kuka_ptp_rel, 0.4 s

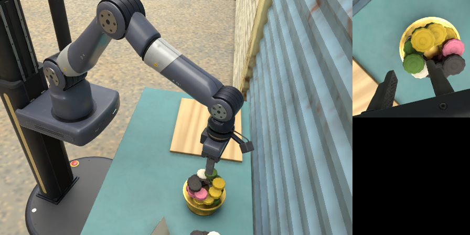R joints 10 51 57 0 72 -5, 625 -101 139, 0 1 -100, -10 -100 -1, 47. Torso joints 490. Base. Camera 699 -669 792, -25 71 -65, 93 37 5

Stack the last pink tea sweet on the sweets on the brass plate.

PTP_REL {A1 -6.74, A2 -4.34, A3 0.29, A4 -0.05, A5 3.98, A6 1.58}
